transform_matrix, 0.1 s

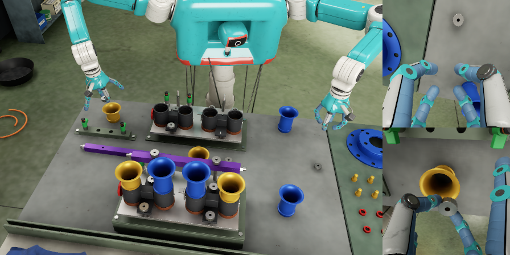R 293 -488 108, -10 14 -99, -80 -60 0, 20, tips 0 -17 122, 82 0 119, 0 16 122, -76 0 122. L 502 298 147, -1 0 -100, 78 -63 -1, 34, tips 0 24 123, 25 0 123, 0 -24 123, -24 0 123. Base. Camera 1316 -193 916, -72 3 -69, 3 100 0
right matrix: 0.588 -0.802 -0.104 0.293 -0.790 -0.597 0.136 -0.488 -0.171 0.002 -0.985 0.108; gripper: 0.020; thumb: 0.000 -0.017 0.122; index: 0.082 0.000 0.119; middle: 0.000 0.016 0.122; ring: -0.076 0.000 0.122
left matrix: 0.631 0.776 -0.009 0.502 0.776 -0.631 0.000 0.298 -0.006 -0.007 -1.000 0.147; gripper: 0.034; thumb: 0.000 0.024 0.123; index: 0.025 0.000 0.123; middle: 0.000 -0.024 0.123; ring: -0.024 0.000 0.123
base: 0.000 0.000 0.000

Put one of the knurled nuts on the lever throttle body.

right matrix: 0.650 -0.751 -0.112 0.312 -0.740 -0.660 0.131 -0.441 -0.172 -0.002 -0.985 0.124; gripper: 0.005; thumb: 0.000 -0.007 0.117; middle: 0.000 0.001 0.114
left matrix: 0.631 0.776 -0.010 0.502 0.776 -0.631 0.000 0.297 -0.006 -0.007 -1.000 0.147; middle: 0.000 -0.023 0.122
